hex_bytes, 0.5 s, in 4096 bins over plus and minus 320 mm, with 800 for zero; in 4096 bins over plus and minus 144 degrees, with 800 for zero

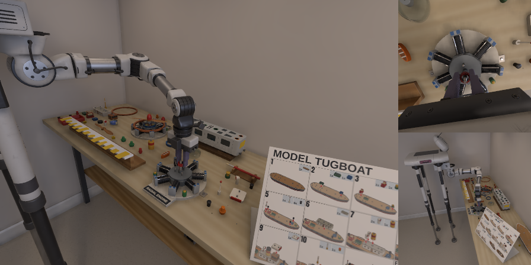R -32 414 627, 2 100 3, 80 0 -60, 22. Base. Camera 501, 3 41 91, 100 -8 0

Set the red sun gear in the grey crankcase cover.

8017F986E7FF7F57FADFD800800800
